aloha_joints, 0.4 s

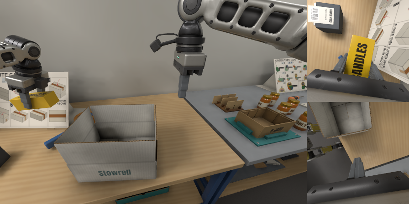R joints 116 25 -88 85 113 -105 -29, 441 -91 274, 0 0 -100, 100 3 0, 0. L joints 112 50 -107 60 83 -100 99, 528 482 198, 0 33 -94, 100 5 1, 55. Torso joints 346. Base. Camera 131 0 424, 86 -1 -50, -1 -100 0
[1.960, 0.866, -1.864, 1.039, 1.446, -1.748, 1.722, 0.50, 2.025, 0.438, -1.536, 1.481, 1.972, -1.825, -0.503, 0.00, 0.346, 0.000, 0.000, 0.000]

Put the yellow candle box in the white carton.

[2.078, 0.849, -1.769, 1.274, 1.565, -1.807, 1.597, 0.45, 2.031, 0.454, -1.530, 1.526, 1.985, -1.821, -0.471, 0.00, 0.345, 0.000, 0.000, 0.000]
